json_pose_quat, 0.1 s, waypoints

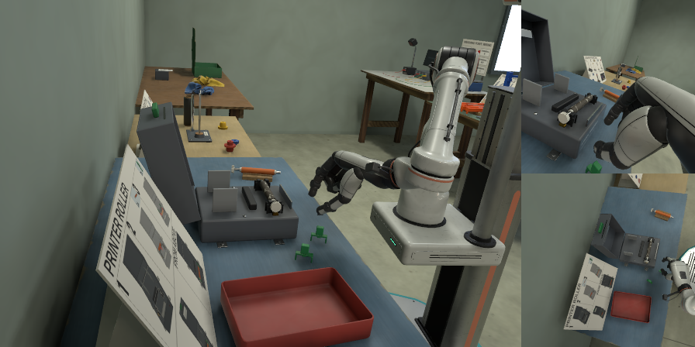R 492 280 106, 47 -26 -84, 19 -90 39, 19, tips 21 38 177, 22 96 178, 9 62 105, -14 58 94, -30 55 84. Camera 756 1184 527, -12 -92 -37, -99 10 7
{"arm": {"position": [0.492, 0.280, 0.106], "rotation": [0.173, 0.949, 0.141, 0.222], "gripper": 0.019, "thumb": [0.021, 0.038, 0.177], "index": [0.022, 0.096, 0.178], "middle": [0.009, 0.062, 0.105], "ring": [-0.014, 0.058, 0.094], "little": [-0.030, 0.055, 0.084]}}

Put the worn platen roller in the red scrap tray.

{"arm": {"position": [0.498, 0.276, 0.109], "rotation": [0.187, 0.945, 0.176, 0.201], "middle": [0.008, 0.061, 0.104], "ring": [-0.014, 0.057, 0.093]}}
